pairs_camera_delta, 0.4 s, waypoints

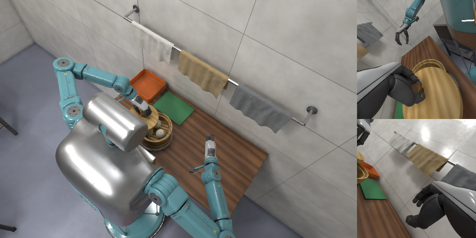R 152 131 1275, 3 -10 99, 15 -98 -10, 36, tips 15 22 124, 21 72 126, 4 72 126. L -200 -27 1360, -6 50 86, -93 -34 13, 16, tips 15 -32 124, 22 -62 125, 4 -62 125. Base. Camera 1372, 6 -50 -87

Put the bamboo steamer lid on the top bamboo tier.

R: position x=+0 y=+0 z=+0 grip=+1 thumb thumb_x=+0 thumb_y=+0 thumb_z=+0 index index_x=+0 index_y=+0 index_z=+0 | L: position x=+45 y=+23 z=-10 rotation rx=+0.0 ry=+0.1 rz=-0.1 grip=-15 thumb thumb_x=+1 thumb_y=-12 thumb_z=-4 index index_x=-2 index_y=+8 index_z=-2 middle middle_x=+0 middle_y=+5 middle_z=-2 | base forward=+0 left=+0 turn_left=+0.0
